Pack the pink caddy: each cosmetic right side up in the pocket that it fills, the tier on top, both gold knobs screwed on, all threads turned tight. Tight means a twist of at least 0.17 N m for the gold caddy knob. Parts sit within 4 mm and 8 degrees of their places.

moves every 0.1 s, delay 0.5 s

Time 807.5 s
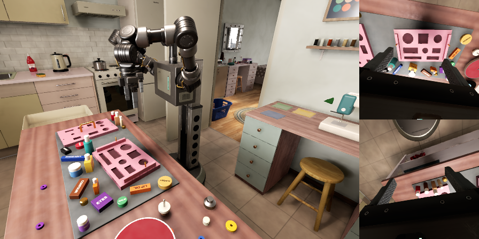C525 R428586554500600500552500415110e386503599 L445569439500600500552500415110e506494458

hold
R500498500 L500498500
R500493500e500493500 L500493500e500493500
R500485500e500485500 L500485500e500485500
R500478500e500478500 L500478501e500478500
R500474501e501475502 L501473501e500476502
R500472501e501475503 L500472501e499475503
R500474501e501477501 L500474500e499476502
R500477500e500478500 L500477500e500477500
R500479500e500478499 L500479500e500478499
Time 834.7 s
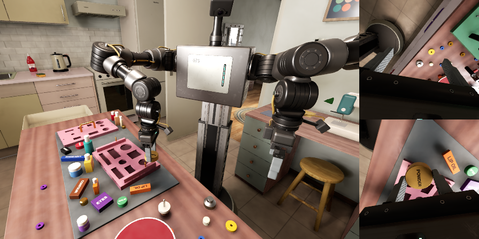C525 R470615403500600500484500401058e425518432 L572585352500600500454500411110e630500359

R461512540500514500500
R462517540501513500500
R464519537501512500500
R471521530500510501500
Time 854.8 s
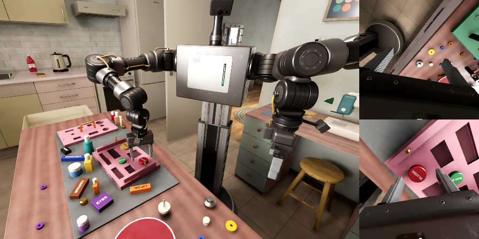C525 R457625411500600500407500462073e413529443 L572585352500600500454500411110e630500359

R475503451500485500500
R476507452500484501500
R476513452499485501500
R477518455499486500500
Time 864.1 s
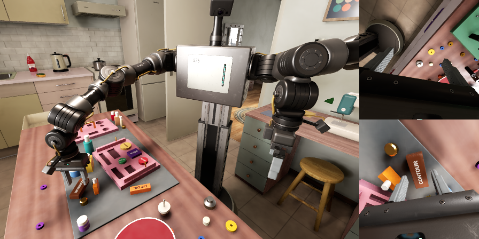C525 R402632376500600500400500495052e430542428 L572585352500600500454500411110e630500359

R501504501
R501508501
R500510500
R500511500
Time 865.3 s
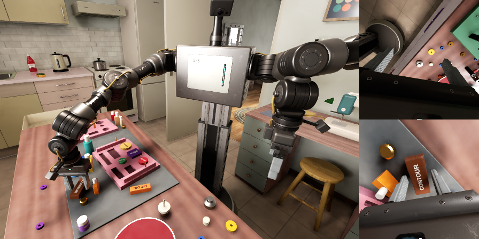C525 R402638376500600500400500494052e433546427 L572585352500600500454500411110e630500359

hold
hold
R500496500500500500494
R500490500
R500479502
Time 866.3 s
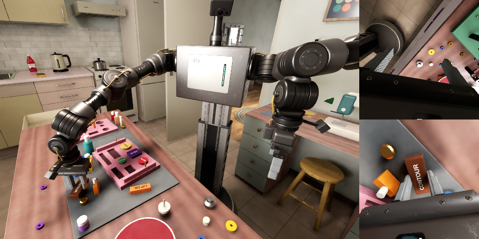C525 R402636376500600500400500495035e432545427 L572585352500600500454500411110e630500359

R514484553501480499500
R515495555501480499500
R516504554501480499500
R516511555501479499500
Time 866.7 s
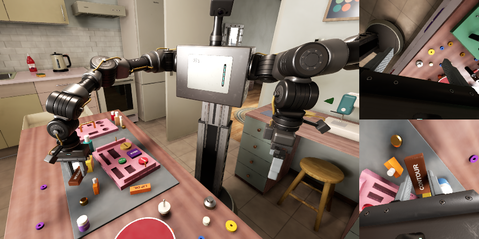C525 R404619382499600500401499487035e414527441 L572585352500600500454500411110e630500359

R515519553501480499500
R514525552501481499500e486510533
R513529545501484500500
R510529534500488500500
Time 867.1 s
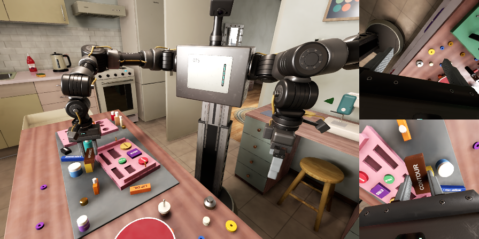C525 R409613400499600499407499464035e403522456 L572585352500600500454500411110e630500359

R506527521500492499500
R503520510
R501512503500499500500
R500505501
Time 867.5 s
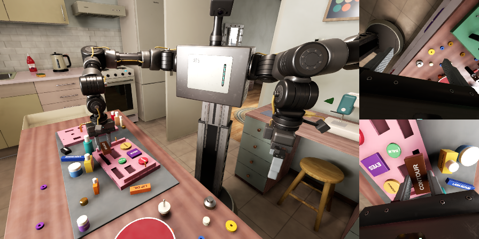C525 R416620423500600500422500438035e395525474 L572585352500600500454500411110e630500359

hold
hold
hold
R501501500
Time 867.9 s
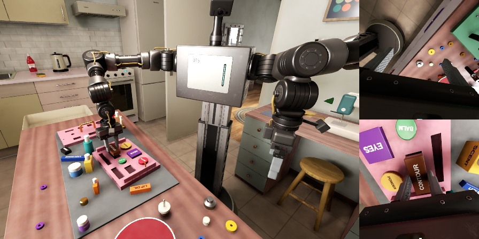C525 R418629430500600500428500431035e394530478 L572585352500600500454500411110e630500359

R502503500
R501506500
R500508500
R500508500
R500506500
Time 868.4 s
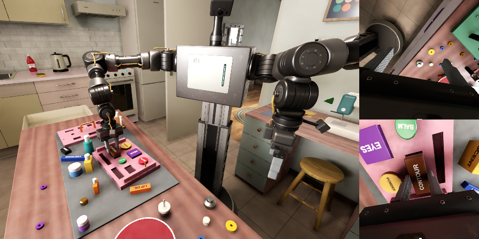C525 R418631431500600500428500431035e394531478 L572585352500600500454500411110e630500359

R500503500
R500501500
hold
hold
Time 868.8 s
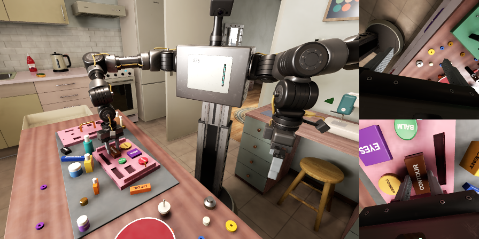C525 R418633431500600500428500431035e394532477 L572585352500600500454500411110e630500359

R500500500500500500510
hold
hold
hold
R500496500
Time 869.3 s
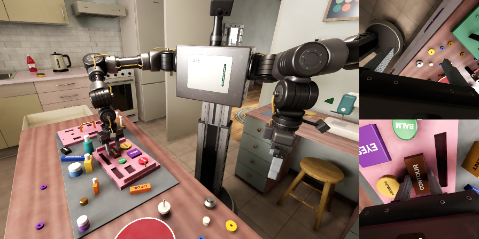C525 R418634431500600500428500430035e394533477 L572585352500600500454500411110e630500359

R500490500
R505482495500501500540
R513475486500504500540
R523472473500507500540
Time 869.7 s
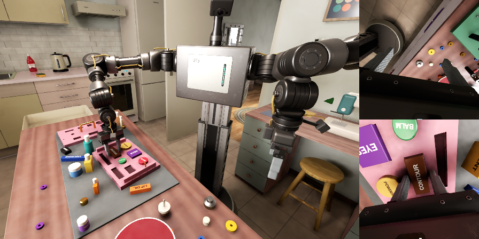C525 R418635431500600500428500430045e394533476 L572585352500600500454500411110e630500359

R531475463500509500540e517486460
R536481457501511500528e523488451
R538486454501512500500e527492449
R538490454500512500500e529496452
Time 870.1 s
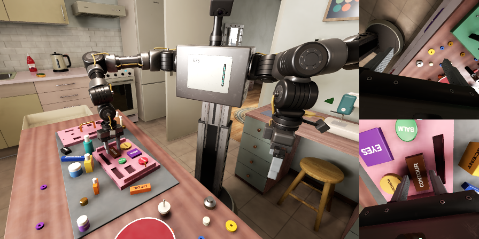C525 R419630430500600500427500431047e394531477 L572585352500600500454500411110e630500359

R538493455500512500500e532500454
R539497455500512500500e536496454
R539501455500512500500e542494454
R538506453499512500500
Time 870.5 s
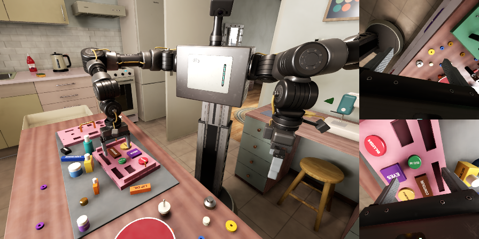C525 R433620412500600500418500443096e403525457 L572585352500600500454500411110e630501359

R537514455499512500500
R532521461499511500500
R523527472500508500500
R514527483
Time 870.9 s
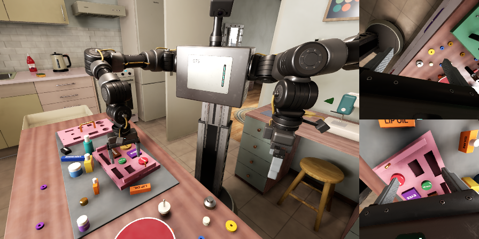C525 R447618396500600501410500456096e413525443 L572585352500600500454500411110e630501360

R506521492499502500500
R501513498
hold
R500502501
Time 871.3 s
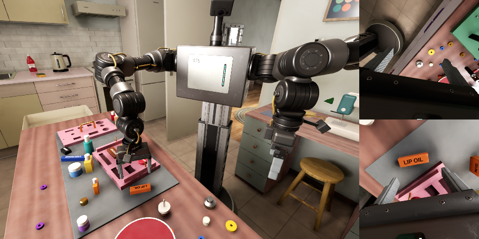C525 R460624379500600500404500471096e430528427 L572585352500600500454500411110e630500359

hold
hold
R500502500500499500500
R501504500
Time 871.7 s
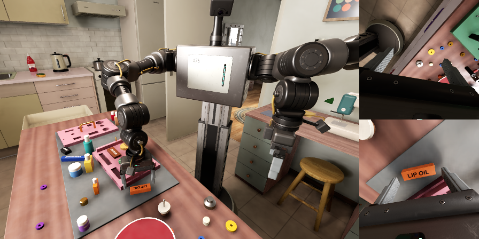C525 R463632376500600500403500474096e436535423 L572585352500600500454500411110e630500359

R501508500
R501510500
R500511500
R500509500
R500505500
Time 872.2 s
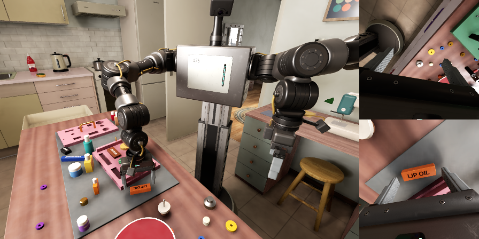C525 R463633376500600500404500473096e436536423 L572585352500600500454500411110e630500359

hold
hold
R500500500500500500481
hold
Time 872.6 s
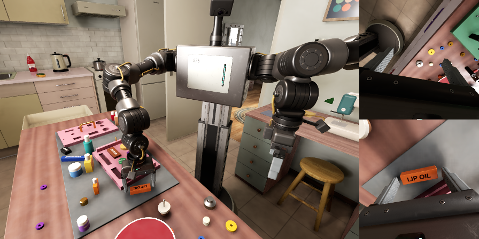C525 R463637376500600500404500473096e437538423 L572585352500600500454500411110e630500359

hold
hold
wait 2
R500496500
R500490500500500500497
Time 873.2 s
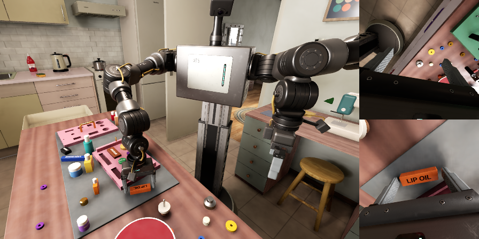C525 R463637376500600500404500473089e438539423 L572585352500600500454500411110e630500359

R498479502500502500500
R494468505500506500500
R488465508500511500500
R484471511500517500500
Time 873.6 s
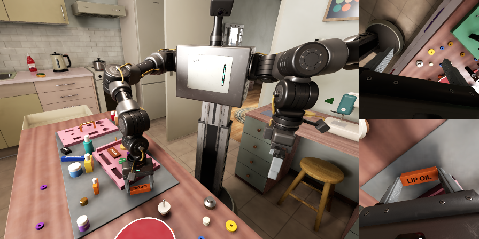C525 R463637376500600500404500473079e438539423 L572585352500600500454500411110e630500359

R481481513500520500500
R480487513500521500500e482486513 Le500501500
R480492513501520500500e485484511
R480494513501521500500
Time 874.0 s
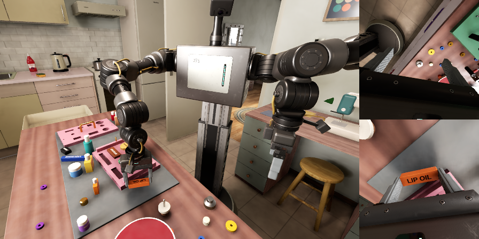C525 R461626377500600500402500480079e433532425 L572585352500600500454500411110e630500359

R480497513500521500500
R480501514500521500500
R479503514500520500500
R480504513500520500500
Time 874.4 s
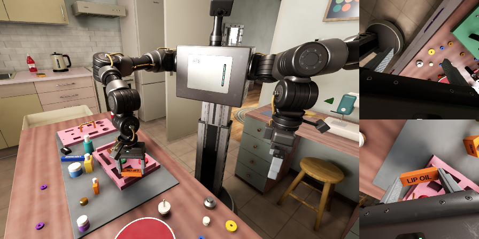C525 R453620382500600500400500508079e426526430 L572585352500600500454500411110e630500359

R480506513500521500500
R481509513500521500500
R481514513501520500500
R482518512500518500500
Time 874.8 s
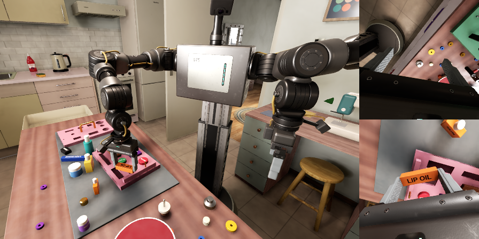C525 R446620387500600500406500533079e420526435 L572585352500600500454500411110e630500359

R485520510500514500500
R492517505500508500500
R497512502
R500505500500501500500
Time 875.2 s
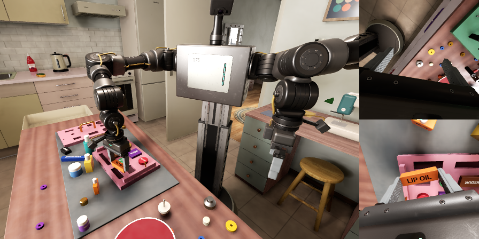C525 R438623393500600500421500561079e413530443 L572585352500600500454500411110e630500359

hold
hold
hold
R501501501
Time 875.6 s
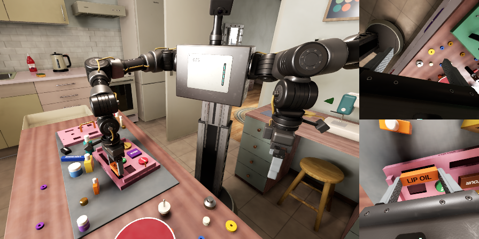C525 R434630396500600500430500572079e411535445 L572585352500600500454500411110e630500359

R502503501
R502506500
R501508500
R501508500
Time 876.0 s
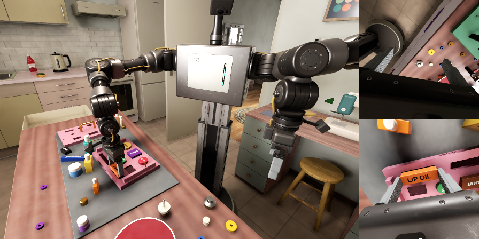C525 R434631396500600500430500572079e411535445 L572585352500600500454500411110e630500359

R500506500
hold
hold
hold
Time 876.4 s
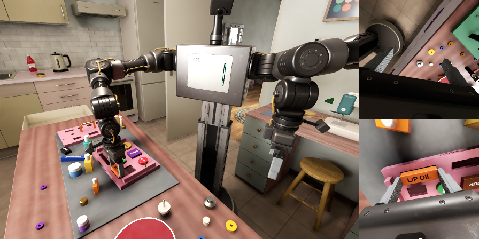C525 R434632396500600500430500572079e411536445 L572585352500600500454500411110e630500359

hold
R500500500
R500497500
R500494500
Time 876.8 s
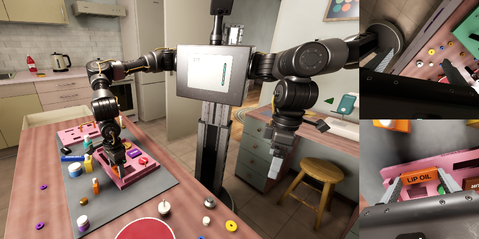C525 R434634396500600500430500572079e412538445 L572585352500600500454500411110e630500359

R500492500
hold
R500497501
hold
R500500500
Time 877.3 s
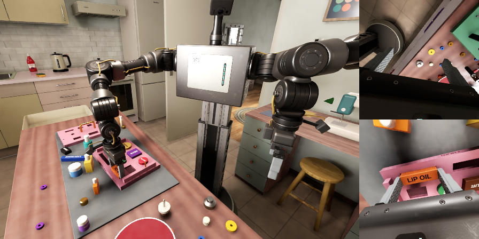C525 R434633396500600500430500572079e412537445 L572585352500600500454500411110e630500359

hold
hold
R500502500
R500504500
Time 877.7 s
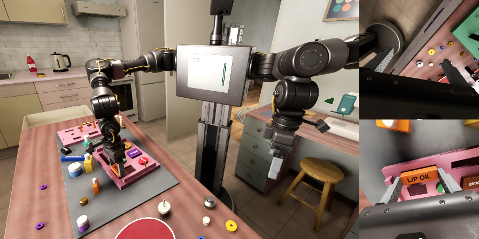C525 R434631396500600500430500572079e411536445 L572585352500600500454500411110e630500359

R500506500
R500506500
R500505500
R500503500
hold
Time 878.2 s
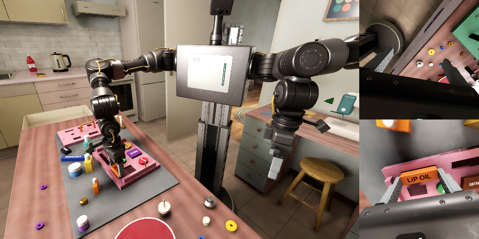C525 R434632396500600500430500572079e411536445 L572585352500600500454500411110e630500359

hold
hold
R500499500
R500496500
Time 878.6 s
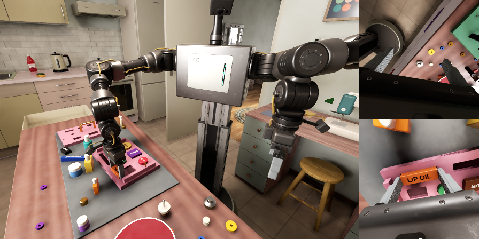C525 R434634396500600500430500572079e412538445 L572585352500600500454500411110e630500359

R500493500
R500492501
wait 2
R500500500
hold
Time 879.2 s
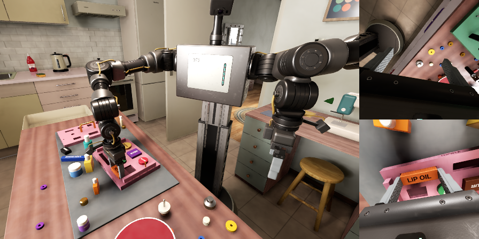C525 R434633396500600500430500572079e412537445 L572585352500600500454500411110e630500359

hold
R500501500
R500503500
R500505500500499500500
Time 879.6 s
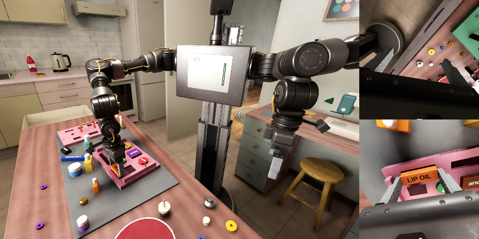C525 R434631396500600500430500572079e411536445 L572585352500600500454500411110e630500359

R500506500
R500506500
R500505500
hold
hold
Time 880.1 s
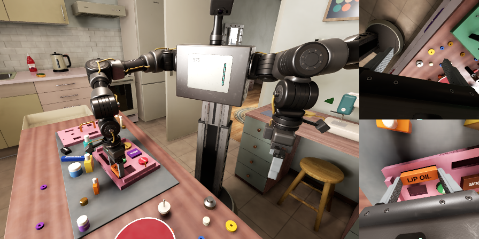C525 R434632396500600500430500572079e411536445 L572585352500600500454500411110e630500359

hold
R500499500
R500496500
R500493500
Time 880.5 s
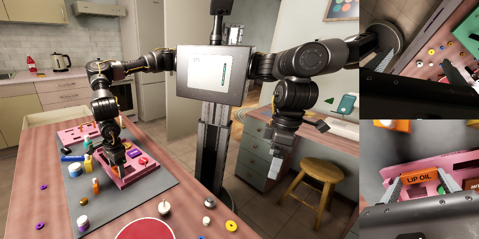C525 R434634396500600500430500571079e412538445 L572585352500600500454500411110e630500359

R500492500
R500494501e499493500
hold
hold
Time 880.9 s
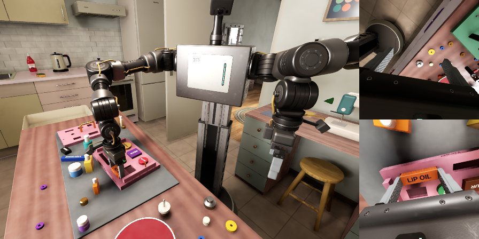C525 R434633396500600500430500571079e412537445 L572585352500600500454500411110e630500359

hold
hold
R500501499
R500503498500501500500
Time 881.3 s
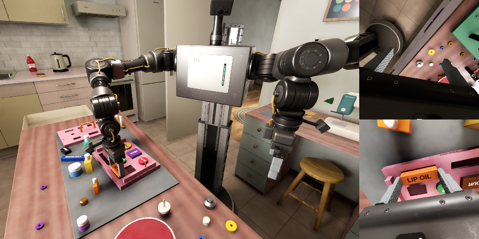C525 R434631396500600500430500571079e411536445 L572585352500600500454500411110e630500359

R500505499
R500505500
R500504500
R500504500
hold
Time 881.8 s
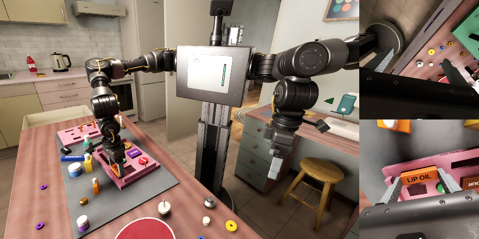C525 R434631396500600500430500571079e411535445 L572585352500600500454500411110e630500359

hold
hold
R500500500500500500510
hold
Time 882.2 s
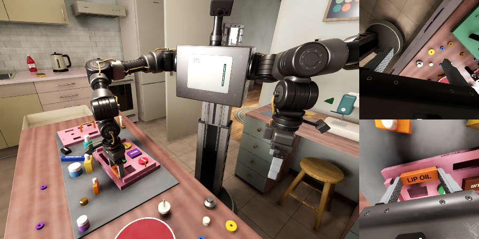C525 R434633395500600500430500572079e412537444 L572585352500600500454500411110e630500359

hold
hold
R500496500
R500490500
R494481503499502500460
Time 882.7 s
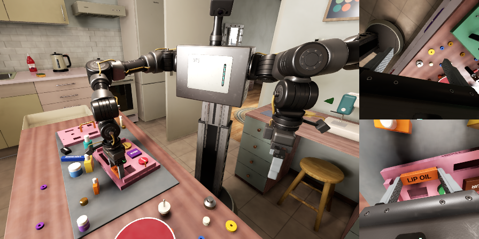C525 R434634395500600500430500572084e412537444 L572585352500600500454500411110e630500359

R485474508500507500460
R473470514500512500460e483475520
R464471519500517500465e481472526
R457474522500520500500e480477531
